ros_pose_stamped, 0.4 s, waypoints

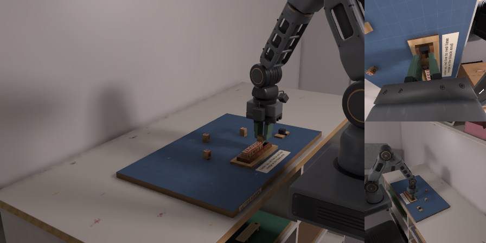R 389 -109 72, 0 0 -100, -100 -1 0, 19. Base. Camera -130 997 546, 57 -75 -33, -81 -59 -3
pose: {position: {x: 0.3893, y: -0.1091, z: 0.0724}, orientation: {x: -0.710, y: 0.704, z: -0.001, w: 0.001}}
gripper: {position: 0.0188}
base: {forward: 0.0000, left: 0.0000, turn_left: 0.000}

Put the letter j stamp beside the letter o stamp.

pose: {position: {x: 0.3898, y: -0.1089, z: 0.0628}, orientation: {x: -0.715, y: 0.699, z: 0.002, w: 0.003}}
gripper: {position: 0.0000}
base: {forward: 0.0001, left: 0.0000, turn_left: 0.000}
